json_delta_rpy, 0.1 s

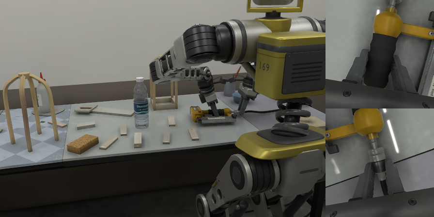R 458 -165 25, 5 25 -97, 97 -22 -1, 19. L 484 -46 21, 3 -36 -93, -97 21 -11, 37. Base. Camera -802 590 539, 91 -27 -33, -29 -96 -2

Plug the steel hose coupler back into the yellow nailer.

{"right": {"position": {"x": -0.1, "y": 0.6, "z": 0.0}, "rotation": {"roll": -0.8, "pitch": -5.1, "yaw": 0.2}, "grip": 0.00}, "left": {"grip": 0.00}}
